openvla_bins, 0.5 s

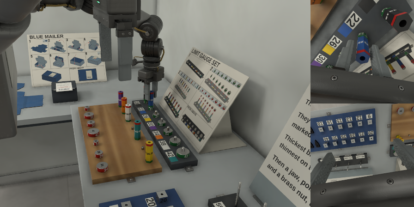R -74 -74 529, -3 91 41, -40 -39 83, 110. L -19 -32 1214, -3 91 41, 67 -29 69, 32. Base. Camera 540, 3 -91 -41

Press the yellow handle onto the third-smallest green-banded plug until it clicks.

128 128 128 128 128 128 255 129 106 113 128 126 127 74 128 128 128
